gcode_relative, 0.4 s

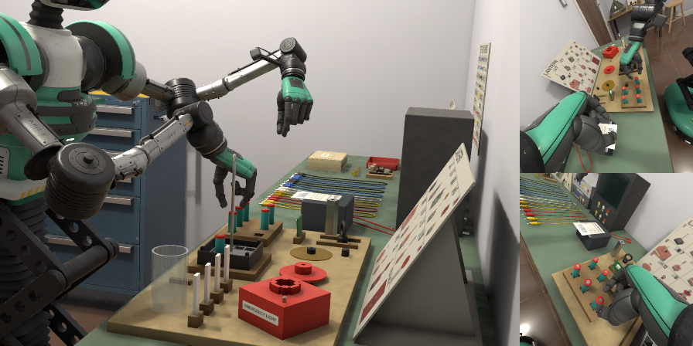R 425 122 104, -11 18 -98, 87 49 0, 15, tips 15 26 124, 16 68 126, 6 43 74, -10 41 66, -22 39 59. L 472 377 234, -15 -8 -99, -46 89 0, 15, tips 15 -26 124, 15 -67 125, 6 -44 75, -10 -40 66, -21 -39 60. Base. Camera 800 -1215 438, -23 95 -19, 97 24 4

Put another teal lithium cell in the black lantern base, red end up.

T1 G91 G1 X0.2 Y0.3 Z-16.5 A0.0 B0.0 C0.0 S14.7
T2 G91 G1 X0.0 Y0.0 Z0.0 A0.0 B0.0 C0.0 S15.1
